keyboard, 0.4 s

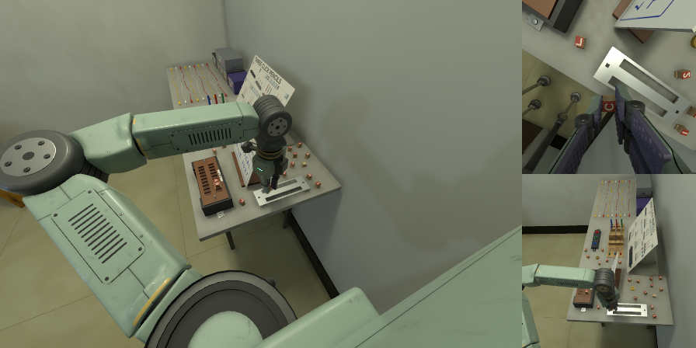R 23 453 353, 1 100 5, 56 -5 82, 15. Base. Camera 1345, 0 75 66, 100 0 0

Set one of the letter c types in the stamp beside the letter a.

> a102 r13 w37 k1 e19 j1 x15
